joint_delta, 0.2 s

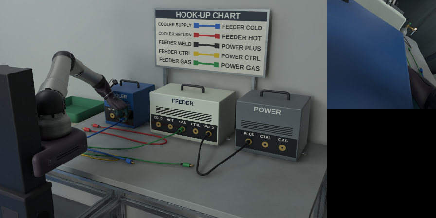R joints -34 74 -25 47 -13 71 125, 684 148 879, 14 -1 -99, -3 -100 1, 13, tips 14 32 124, 23 61 125, 6 61 125, -10 43 56, -22 42 51. Torso joints 735. Base. Camera -831 -997 1547, 82 48 -31, 50 -86 -2

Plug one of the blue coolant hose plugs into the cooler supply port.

R511513503467502517489487t502519493i499492497m500491497r499500500l500500500 B500500500
